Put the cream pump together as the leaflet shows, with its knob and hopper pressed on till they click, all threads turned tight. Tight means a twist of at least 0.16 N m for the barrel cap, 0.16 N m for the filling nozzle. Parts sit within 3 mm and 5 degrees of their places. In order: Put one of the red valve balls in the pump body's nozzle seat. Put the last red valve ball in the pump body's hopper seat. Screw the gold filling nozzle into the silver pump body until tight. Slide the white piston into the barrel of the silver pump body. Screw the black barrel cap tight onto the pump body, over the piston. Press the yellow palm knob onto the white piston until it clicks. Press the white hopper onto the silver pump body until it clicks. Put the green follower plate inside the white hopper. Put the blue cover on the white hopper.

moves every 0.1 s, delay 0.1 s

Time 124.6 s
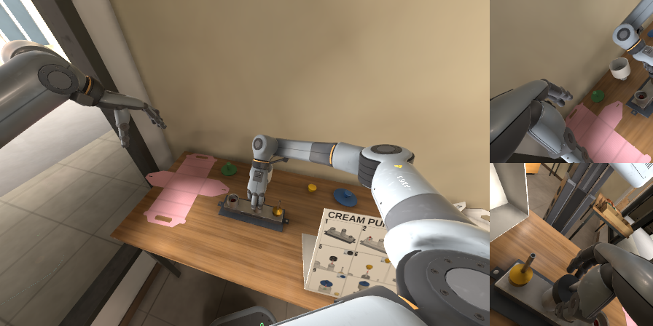C544 R513639344500600500473500404053t517511623i527581625m506581625r487540566e579565318 L425567352500600500449500414096t517513622i529394623m506393625r482393621e378550255

R501500501t500501500i499492500m500495500
R503500501i500495500m500495500
Ri500495500m500495500
Rt500504500m500498500
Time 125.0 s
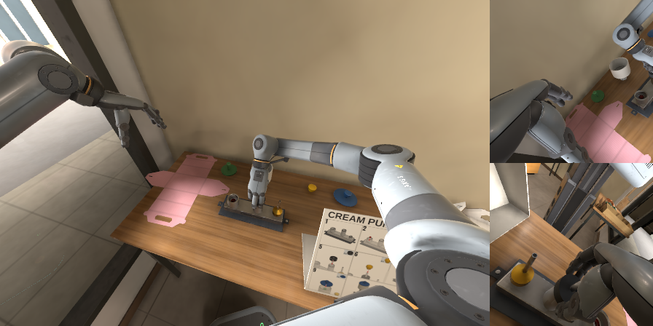C544 R514639344500600500473500404048t517512623i526575625m506577625r487540566e579565318 L425567352500600500449500414096t517513622i529394623m506393625r482393621e379550255

Rt501514499i500494499m500494498r500500498
Rt501523497i499490498m500490497r500500497
Rt502525495i499489497m500488496
Rt502526495i499487497m500485496r500500497
Rr500500497
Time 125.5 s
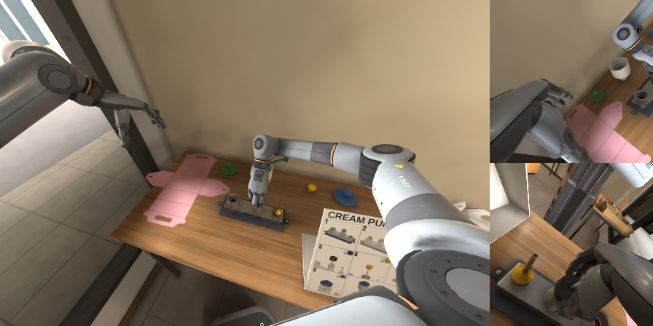C544 R514639344500600500473500404043t517515624i526573624m506576625r487540564e579565317 L425567352500600500449500414096t517513622i529394623m506393625r482393621e379550255

R500500500500502500500
R500501500500510500500r500500497
R500501500500519500500
R500500500500527501500
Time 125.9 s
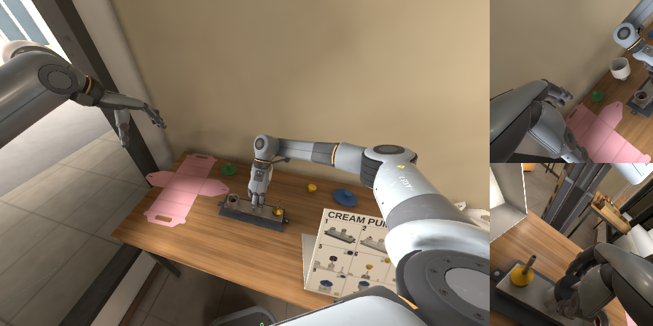C544 R514639344501600500470501405042t516515624i526572624m506576624r487540561e581565317 L425567352500600500449500414096t517513622i529394623m506393625r482393621e379550255

R499500500500531501500t507526495i499489498r500501498
R497500502500530500500t511526495r500501498
R495500504501526500500t508524495i499493498m500483495
R495500505501516501500
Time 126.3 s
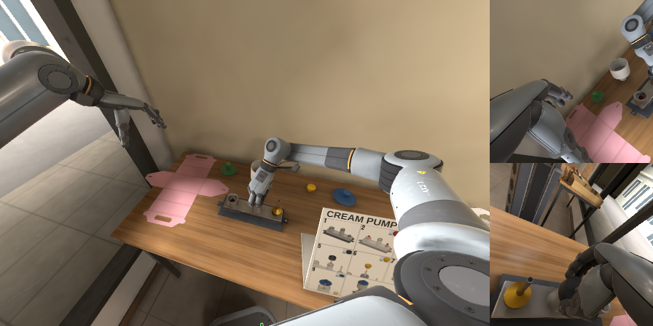C544 R514639343501600499436500423039t514518623i525568624m506577625r487541558e589565313 L424566352500600500449500414096t517513622i529394623m506393625r482393621e378550256

Rt502519496m500481495r500501499
R495500508501503501500 L497502503
hold
Rt500515497i500496499m500489497
